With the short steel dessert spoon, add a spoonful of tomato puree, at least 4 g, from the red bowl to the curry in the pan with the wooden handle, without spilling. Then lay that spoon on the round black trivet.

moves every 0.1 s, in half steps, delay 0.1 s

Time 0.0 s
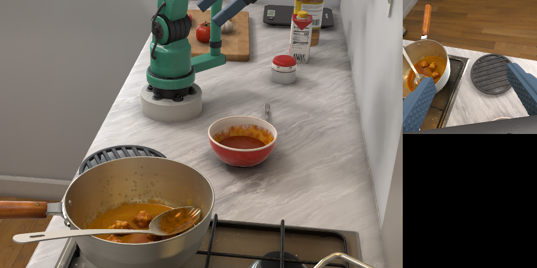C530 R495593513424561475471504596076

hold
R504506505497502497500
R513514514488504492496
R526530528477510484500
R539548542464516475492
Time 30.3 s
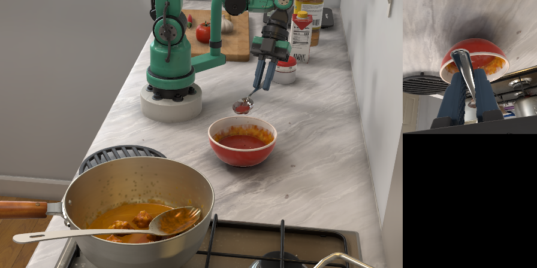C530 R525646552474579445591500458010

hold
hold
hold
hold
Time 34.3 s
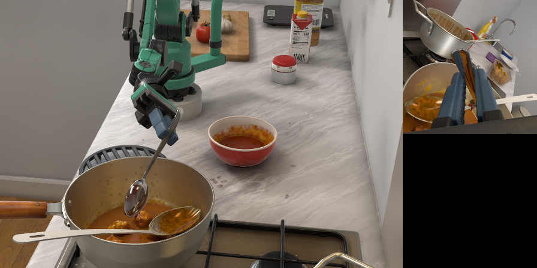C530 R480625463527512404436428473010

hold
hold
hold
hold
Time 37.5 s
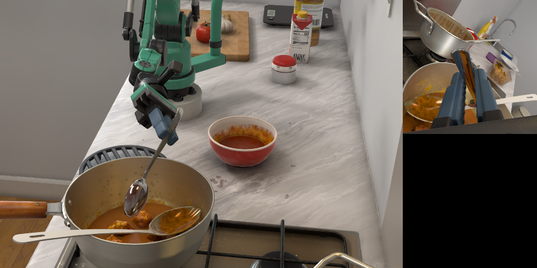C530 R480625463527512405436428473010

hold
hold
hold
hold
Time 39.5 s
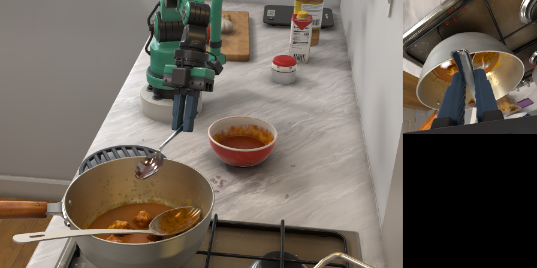C530 R486630480484587453588490453010

R553504601
R560502611502498504500
R566502619
R568502625502498499500
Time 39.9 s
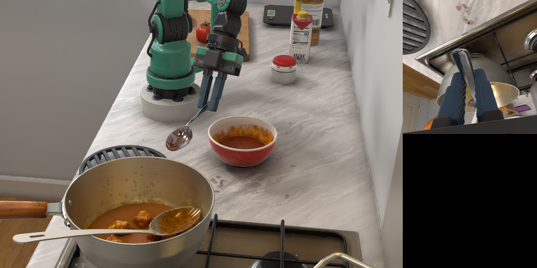C530 R499631505477586454590500455010

R568502625504498498500
R568504623506498495500
R564506616512498492500
R560510607518498492500
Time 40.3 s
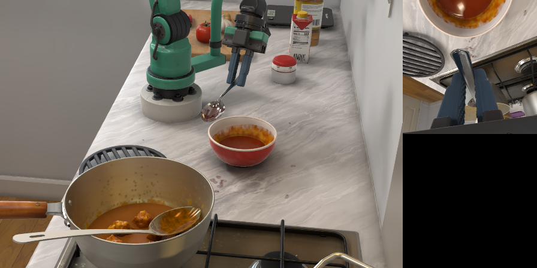C530 R512631530480588457590500457010

R554516594522500490500
R546524580525500488500
R535532561527500487500
R525540544526500486500
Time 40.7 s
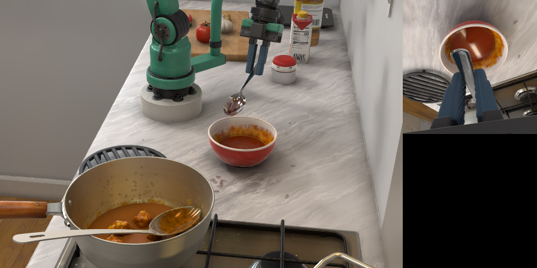C530 R521635545485594469591500458010

R516550526523500487500
R509558514520500491500
R504562505515500493500
R500564500509500496500
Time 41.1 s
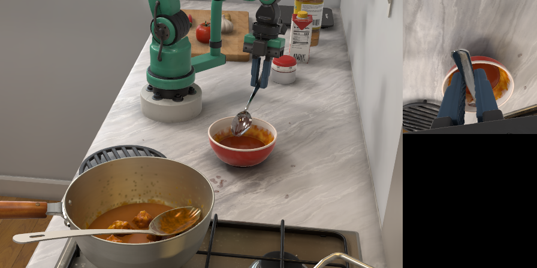C530 R524648550493599485591500458010

R500562496505500497500
R498550496505500497500
R506514513520500491500
R512486525529500487500
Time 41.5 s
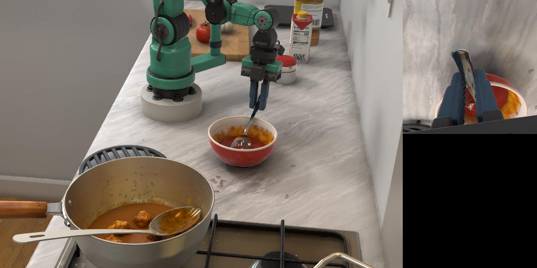C530 R524657550496600493591500458010

R503496505505500497500
R490526478467500515500
R488532475436500529500
R493518485422500536500
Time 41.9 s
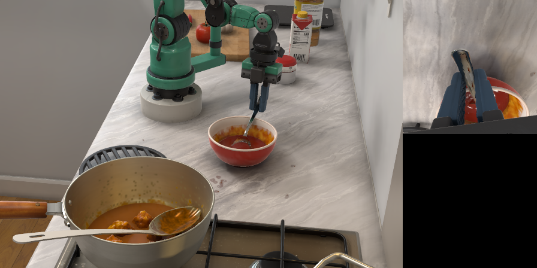C530 R523659549489597477591500458010

R497502493422500536500
R498488492438500528500
R497478495462500518500
R500472500489500505500
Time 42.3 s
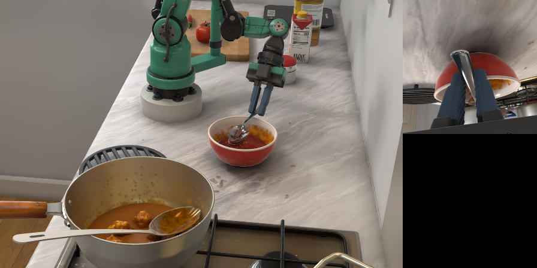C530 R523658547471574439591500458010

R502470504505500497500
R503476505509500496500
R502484504507500497500
R502492504
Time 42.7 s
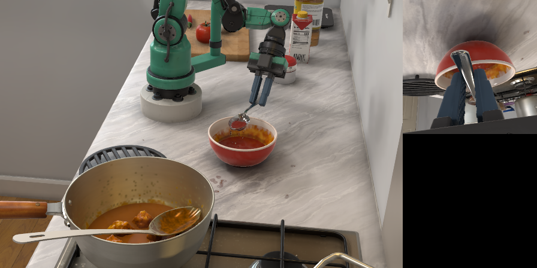C530 R523653548473577442591500458010

R501494502
R501496502
R501496502
R502496504
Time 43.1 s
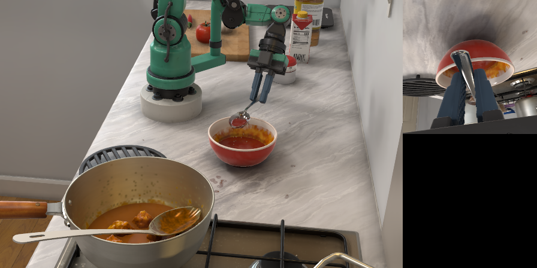C530 R523652549473577442591500458010

hold
R501496502
R501496502
R501496502
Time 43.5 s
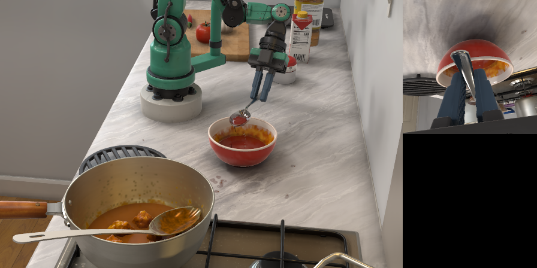C530 R524651549473577442591500458010

R501496502
R501496502
R502496504
R502496504
